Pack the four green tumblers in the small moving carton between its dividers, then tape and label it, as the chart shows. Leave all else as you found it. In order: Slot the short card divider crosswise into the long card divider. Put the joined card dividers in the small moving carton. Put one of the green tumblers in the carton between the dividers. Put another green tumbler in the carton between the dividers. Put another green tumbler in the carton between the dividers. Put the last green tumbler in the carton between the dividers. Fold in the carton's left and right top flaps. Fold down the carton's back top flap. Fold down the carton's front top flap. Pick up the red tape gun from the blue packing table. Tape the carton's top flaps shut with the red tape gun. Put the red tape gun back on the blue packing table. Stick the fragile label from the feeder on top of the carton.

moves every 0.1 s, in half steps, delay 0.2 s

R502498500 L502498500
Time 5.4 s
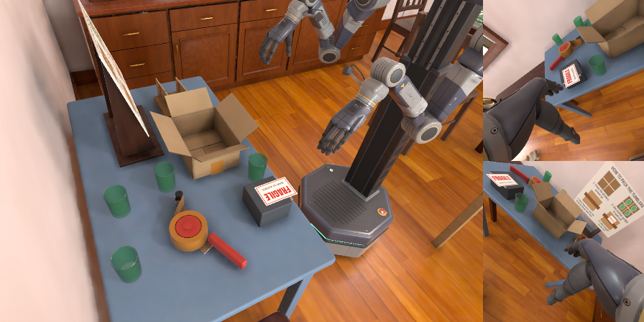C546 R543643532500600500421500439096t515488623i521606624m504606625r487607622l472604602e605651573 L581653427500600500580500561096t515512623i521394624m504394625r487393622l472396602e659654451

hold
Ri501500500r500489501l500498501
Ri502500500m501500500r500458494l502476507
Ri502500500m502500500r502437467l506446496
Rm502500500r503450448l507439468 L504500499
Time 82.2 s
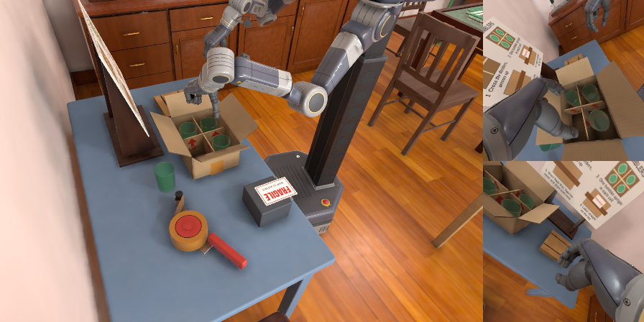C546 R482656543500600500416500446018t515531624i524564626m506563625r490540566l479539560e533636623 L480644447509599508567500426084t515502625i524404625m506403625r490460566l479461560e555628440

B546525499
B548526499
B545525499
B539522499
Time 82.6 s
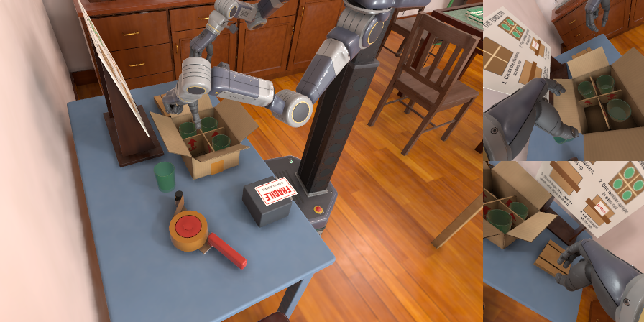C546 R465657526501600500416501446018t515531624i524564626m506563625r490540566l479539560e516636604 L463645430509599508567500426084t515502625i524404625m506403625r490460566l479461560e537628422

B531517499
B521511500
B510505500
hold
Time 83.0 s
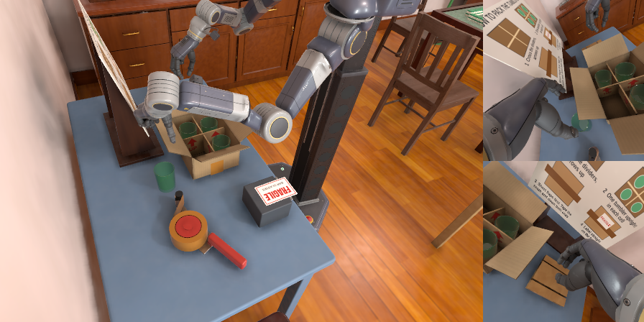C546 R453657514501600500416501446018t515531624i524564626m506563625r490540566l479539560e507636594 L451645417509599508567500426084t515502625i524404625m506403625r490460566l479461560e527628412

hold
hold
hold
hold
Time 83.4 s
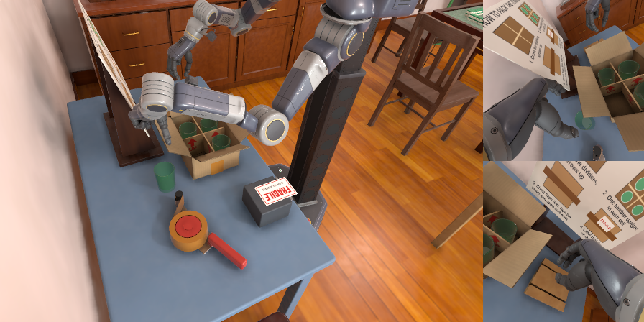C546 R452657513500600500416500446018t515531624i524564626m506563625r490540566l479539560e505636593 L450644416509599508567500426084t515502625i524404625m506403625r490460566l479461560e525628410

hold
hold
hold
hold
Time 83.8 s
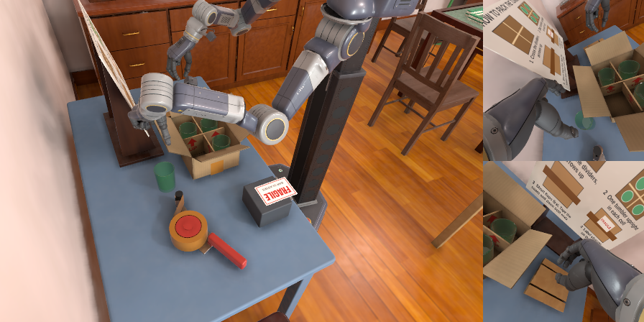C546 R451657513500600500416500446018t515531624i524564626m506563625r490540566l479539560e504636592 L449645416509599508567500426084t515502625i524404625m506403625r490460566l479461560e525628410

L499540485
L494582472
L493596466
L496592472
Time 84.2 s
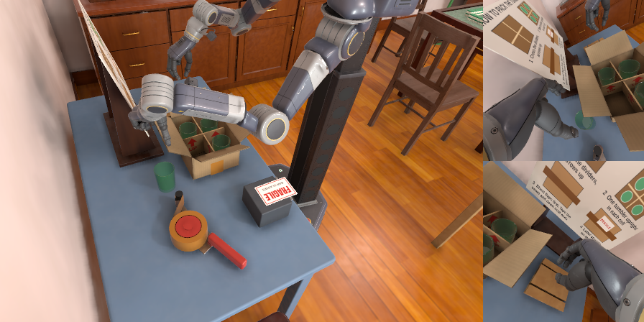C546 R452657513500600500416500447018t515531624i524564626m506563625r490540566l479539560e504636592 L449648415509599508567500426084t515502625i524404625m506403625r490460566l479461560e525628410

L509576508
L518554543
L514528538500498502500
hold
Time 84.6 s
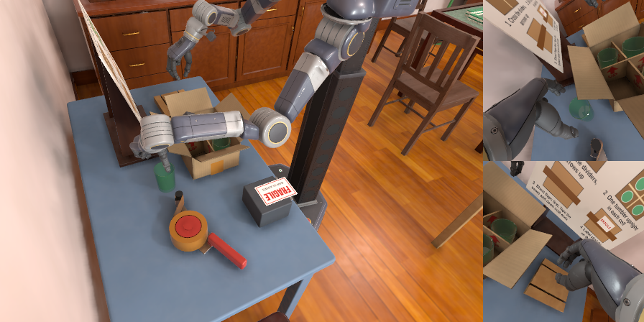C546 R451657513500600500416500447018t515531624i524564626m506563625r490540566l479539560e504636592 L448668411510599508567500425084t515502625i524404625m506403625r490460566l479461560e528633412

hold
hold
hold
hold
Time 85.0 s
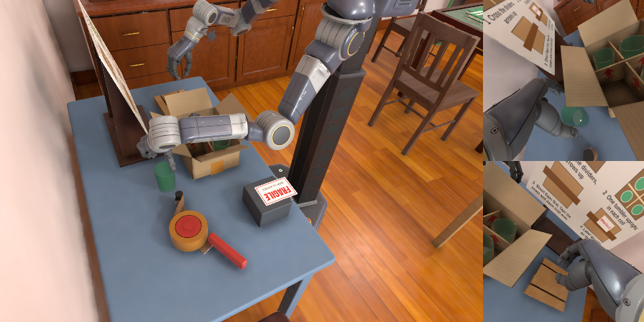C546 R451657513500600500415500447018t515531624i524564626m506563625r490540566l479539560e504636592 L450672416509599508567500426084t515502625i524404625m506403625r490460566l479461560e531637415

hold
L504496503
hold
hold
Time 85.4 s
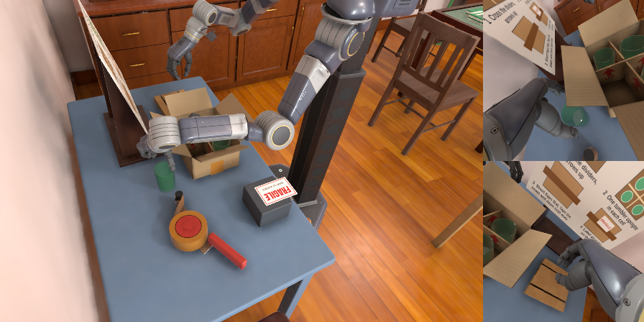C546 R451657513500600500416500447018t515531624i524564626m506563625r490540566l479539560e504636592 L450671416509599508567500426084t515502625i524404625m506403625r490460566l479461560e531637415

hold
L498528498
L495556495500502500500
L495564497
L498554498
